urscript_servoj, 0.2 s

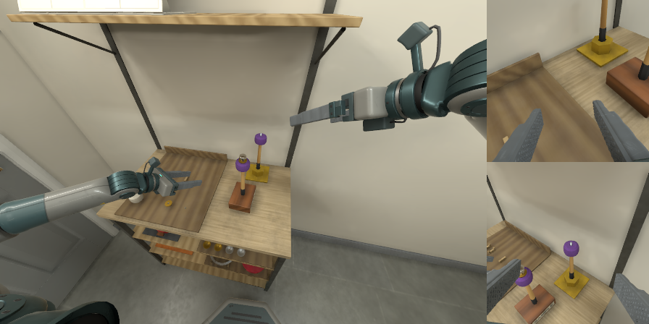R joints 82 48 -43 140 -106 89 62, 538 -137 1302, 67 45 -59, 47 -87 -14, 128. L joints 32 72 -54 127 -137 33 30, 574 278 973, 66 -48 -59, -58 -82 2, 69. Torso joints 782. Base. Camera 137 10 1511, 72 8 -69, 11 -99 0
servoj([1.4341, 0.8378, -0.7589, 2.4486, -1.8542, 1.5452, 1.0820]) # right
rq_move(0) # right
servoj([0.5636, 1.2647, -0.9371, 2.2236, -2.3951, 0.5677, 0.5237]) # left
rq_move(117) # left
set_torso([0.782])
set_base([0.000, 0.000, 0.0000])

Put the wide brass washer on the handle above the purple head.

servoj([1.4342, 0.8372, -0.7600, 2.4481, -1.8555, 1.5463, 1.0822]) # right
servoj([0.3154, 1.3452, -0.8134, 2.2919, -2.7220, 0.5849, 0.8545]) # left
set_base([0.000, 0.000, -0.0003])
